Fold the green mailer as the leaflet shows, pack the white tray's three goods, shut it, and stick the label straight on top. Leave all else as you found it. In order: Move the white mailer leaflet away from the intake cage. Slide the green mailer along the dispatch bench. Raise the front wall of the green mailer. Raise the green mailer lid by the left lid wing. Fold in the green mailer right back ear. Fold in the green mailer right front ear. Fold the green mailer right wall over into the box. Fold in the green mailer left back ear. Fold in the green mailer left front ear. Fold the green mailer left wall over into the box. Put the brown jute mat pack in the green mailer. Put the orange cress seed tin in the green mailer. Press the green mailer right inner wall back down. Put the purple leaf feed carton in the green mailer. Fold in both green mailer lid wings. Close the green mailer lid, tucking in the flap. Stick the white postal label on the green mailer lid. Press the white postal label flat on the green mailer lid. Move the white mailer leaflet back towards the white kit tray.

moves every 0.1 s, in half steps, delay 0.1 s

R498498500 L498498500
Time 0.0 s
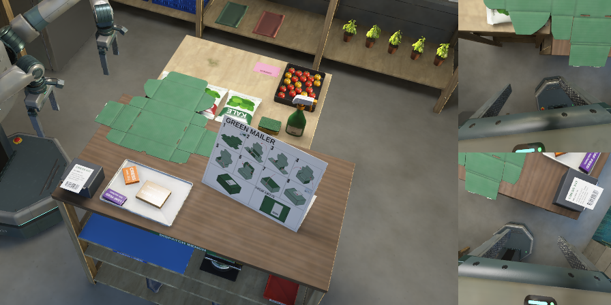C551 R350839545500600500485500401128e292786485 L389859655500600500485500401128e354806731

R498496500 L498496500
R498490500e504492502 L498490500e502492498
R498480500e504482502 L498480500e502482498
R498466500e504468500 L498466500e502470498
R496456500e504458500 L498456500e502460498
R496444500e504450502 L498444500e502450498
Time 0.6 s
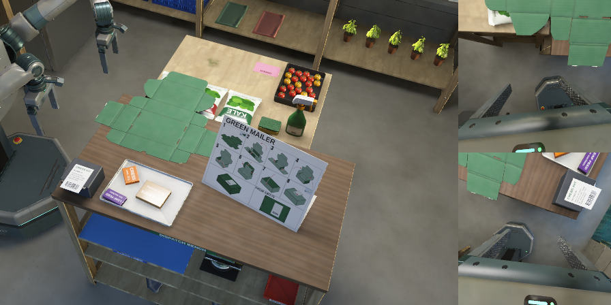C551 R350835545500600500485500401128e292782485 L389855655500600500485500401128e353802731

R498434500e504444504 L498434502e502444496
R498430502e504442504 L498430502e502442496
R498434502e504442504 L498434500e502442496
R498438502e504442502 L498438500e502444498
R498440500e504442502 L498440500e502444498
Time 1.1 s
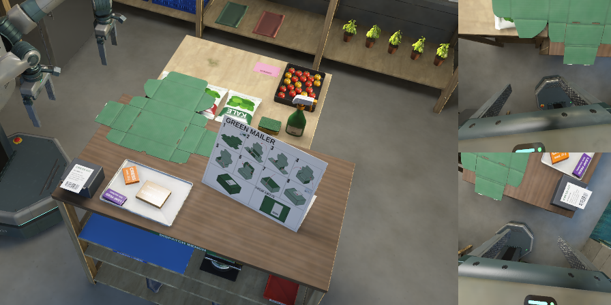C551 R350823545500600500485500401128e292771486 L389843655500600500485500401128e353791731

R498440500e504442502 L498440500e502444498
R498442500e504444500 L498442500e502444498
R498442500e504444502 L498440500e502444498
R498442500e504444502 L498442500e502446498
R498444500e504446502 L498444500e502446498
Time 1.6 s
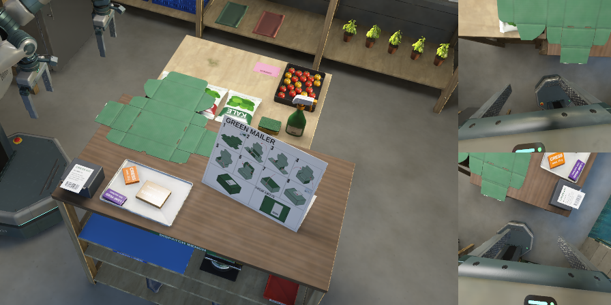C551 R350812545500600500485500401128e292760486 L389832655500600500485500401128e353779730

R498444502e504446502 L496444500e502448498
R498446502e504448500 L496446502e502448498
R498446500e504448500 L498446502e502448498
R498446500e504448500 L498446502e504448498
R498442500e504446500 L498442500e504446498
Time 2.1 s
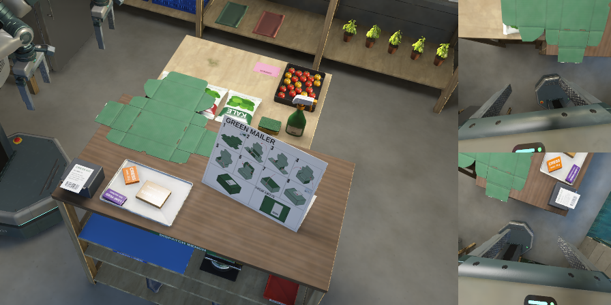C551 R350801545500600500485500401128e292750486 L389821655500600500485500401128e353769731

R498440500e504444502 L498440500e504444498
R498442500e504444502 L498442500e504444498
R496442500e504444502 L498442500e502444498
R496442502e504444502 L498442500e504446498
R498440502e504444502 L498440500e502444498
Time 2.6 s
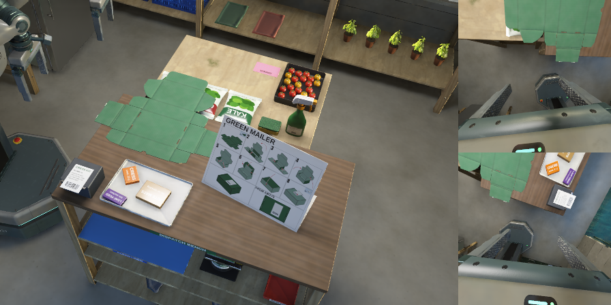C551 R350790545500600500485500401128e292739486 L389810655500600500485500401128e353758731

R498442500e504444502 L498442500e504446498
R498442500e504444502 L496442500e502446498
R498442500e504446502 L496442500e502446498
R496444500e504448500 L496444500e502448498
R496446500e504448500 L498446502e504448498
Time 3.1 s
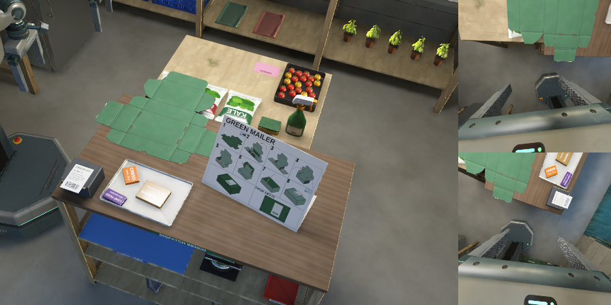C551 R350779545500600500485500401128e292728486 L389799655500600500485500401128e353747731

R498452500e506448500 L498452502e504450500
R498460502e506452498 L498460500e504454500
R498470502e506464500 L498470500e504466500
hold
hold
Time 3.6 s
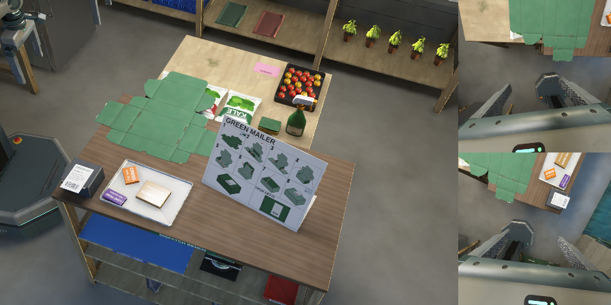C551 R350772546500600500485500401128e292719485 L389792655500600500485500401128e353739731

hold
hold
hold
B500497501
B499491504
B499485507
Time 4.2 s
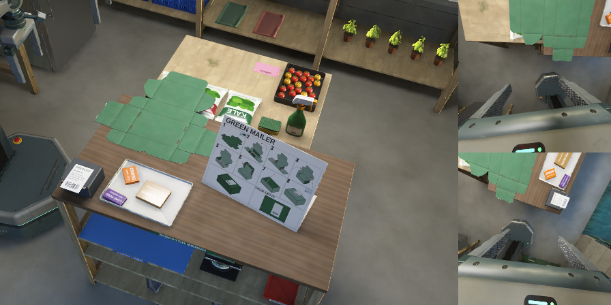C551 R351772545500600500485500401128e292719484 L389792655500600500485500401128e353738730

B499478510
B498472512
B498466515
B498461518
B498455520
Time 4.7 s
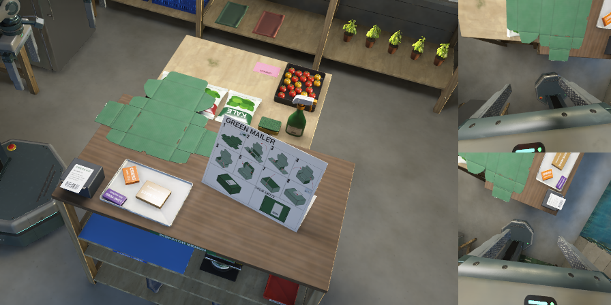C551 R351772535500600500490500400128e296719471 L384792646500600500490500401128e344738720

B497450523
B497446525
B497442526
B497438528
B497434530
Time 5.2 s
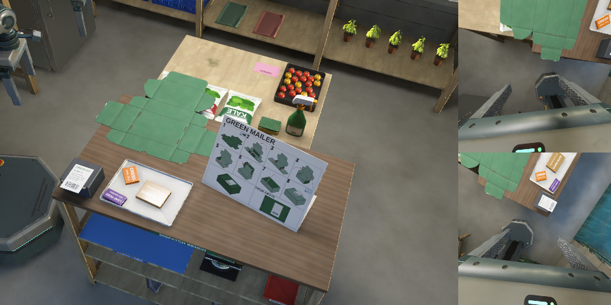C551 R353772516500600500499500400128e304719448 L376792630500600500499500400128e329738700

B497431531
B497428532
B497427533
B497426534
B497425534
